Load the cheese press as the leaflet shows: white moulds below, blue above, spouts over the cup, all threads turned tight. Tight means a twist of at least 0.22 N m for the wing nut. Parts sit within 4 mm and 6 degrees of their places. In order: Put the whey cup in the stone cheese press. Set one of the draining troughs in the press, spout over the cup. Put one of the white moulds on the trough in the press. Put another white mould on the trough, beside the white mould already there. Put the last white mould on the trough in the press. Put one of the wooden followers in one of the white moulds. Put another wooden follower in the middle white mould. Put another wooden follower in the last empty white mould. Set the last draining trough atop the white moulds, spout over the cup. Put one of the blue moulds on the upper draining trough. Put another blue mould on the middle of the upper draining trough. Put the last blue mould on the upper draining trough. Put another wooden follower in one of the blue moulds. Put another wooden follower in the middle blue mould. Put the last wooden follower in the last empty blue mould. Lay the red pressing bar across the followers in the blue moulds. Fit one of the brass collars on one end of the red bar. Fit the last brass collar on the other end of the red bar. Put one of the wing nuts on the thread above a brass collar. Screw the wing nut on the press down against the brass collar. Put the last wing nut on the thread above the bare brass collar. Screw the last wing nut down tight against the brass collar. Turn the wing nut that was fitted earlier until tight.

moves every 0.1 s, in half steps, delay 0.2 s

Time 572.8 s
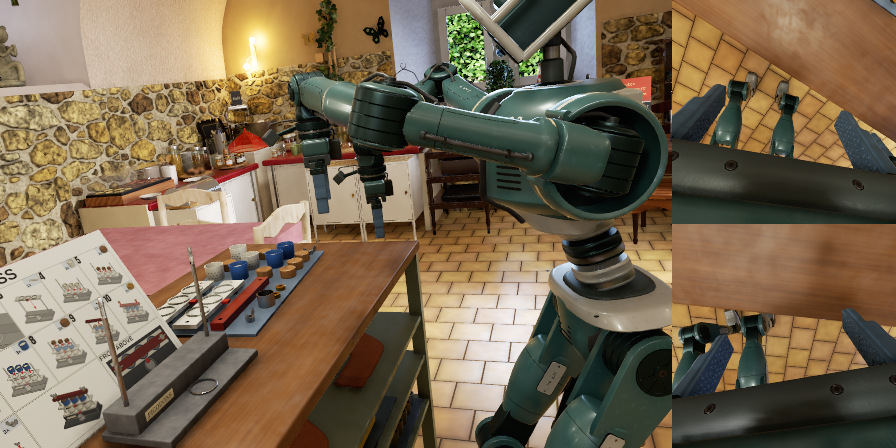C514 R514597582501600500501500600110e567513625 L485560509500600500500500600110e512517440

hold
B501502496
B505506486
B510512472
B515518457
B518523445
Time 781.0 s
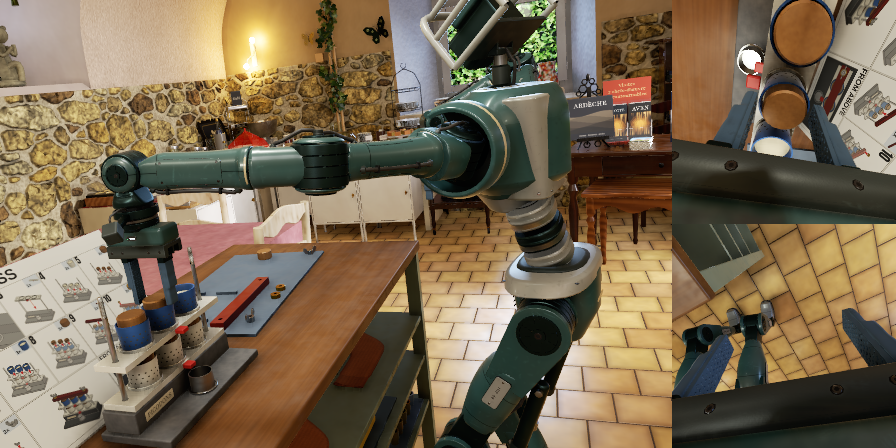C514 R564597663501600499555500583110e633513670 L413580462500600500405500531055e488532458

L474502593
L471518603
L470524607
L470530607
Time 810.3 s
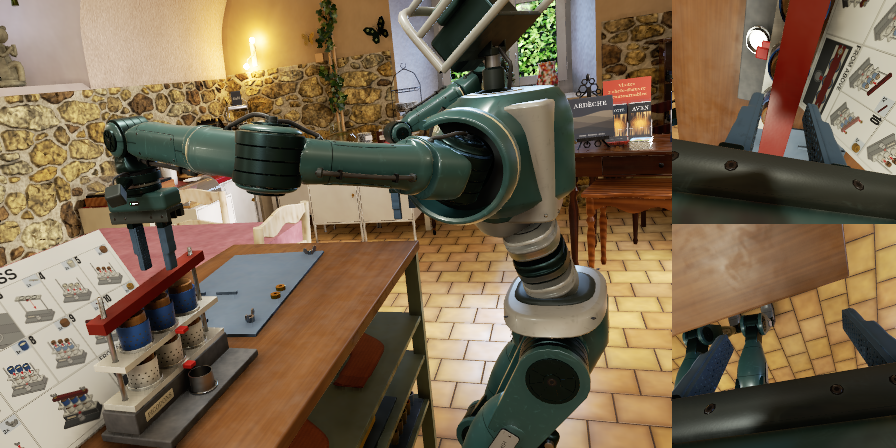C514 R534597618501600500544500590110e602513635 L416568470500600500405500531040e474524423

L534528599e480494548
L534540599501502498500e481496550
L533544597
L531546596
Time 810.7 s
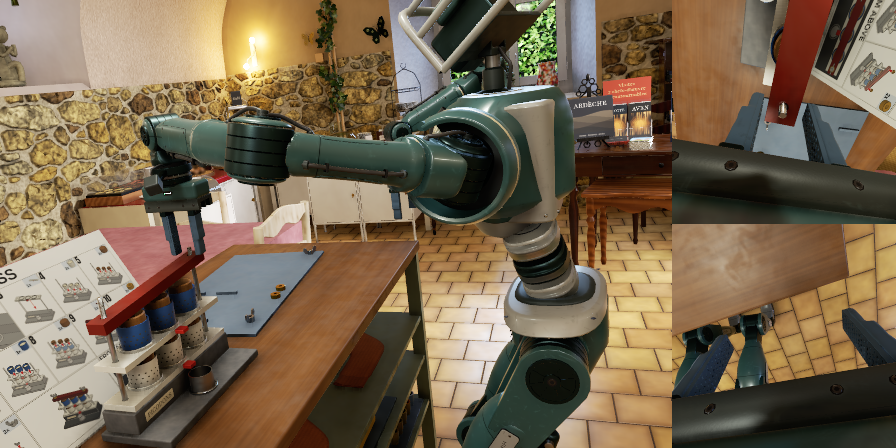C514 R534597618501600500544500590110e602513635 L422570488500600500405500531040e470522432

L531548596
L533546597
L531546596
L531546596
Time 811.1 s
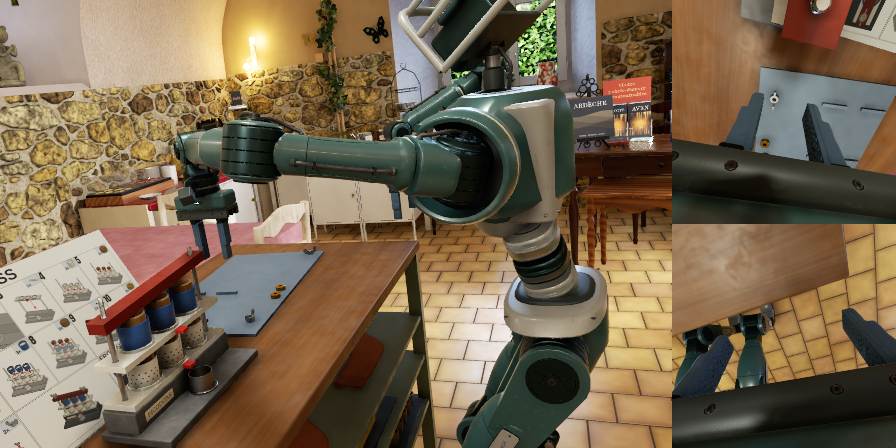C514 R534597618501600500544500590110e602513635 L429580511501600500405501532040e466523444

L533548597
L531546596e498514582
L532546594
L533546597
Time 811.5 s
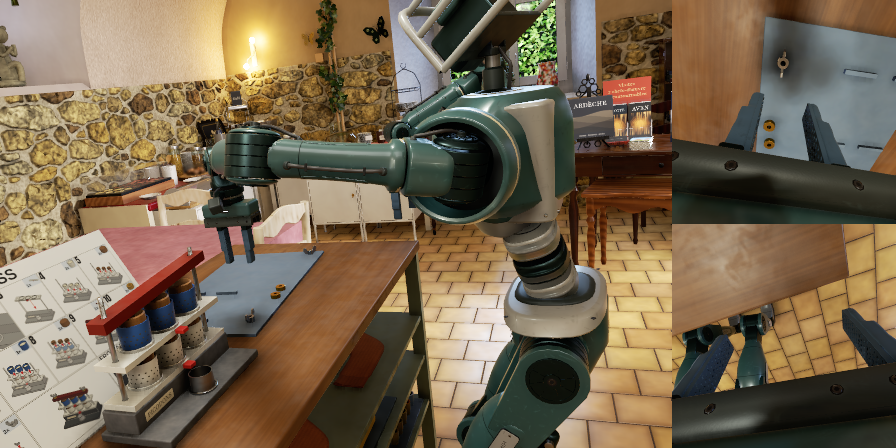C514 R534597618501600500544500590110e601513635 L436590531501600500405501532040e463527460

L531546596
L532546594
L532546594
L528540583
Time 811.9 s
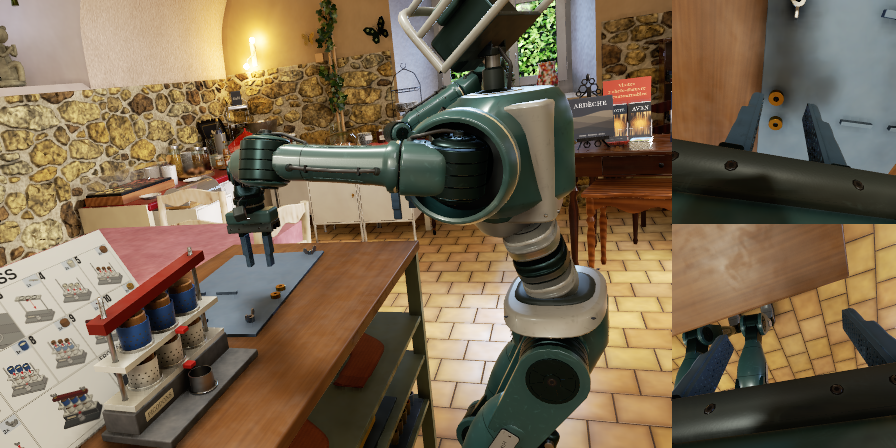C514 R534597618501600500544500590110e602513635 L442600551501600500405501532040e465531479

L524534571
L516524550
L511516531
L505506515
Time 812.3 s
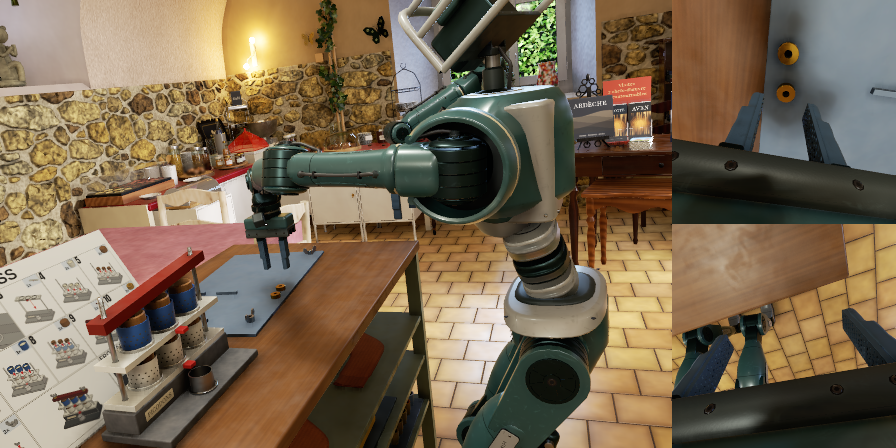C514 R534597618501600500544500590110e602513635 L448607566501600500405501532040e471539497

L500502504
hold
hold
hold
L495516496500500500496
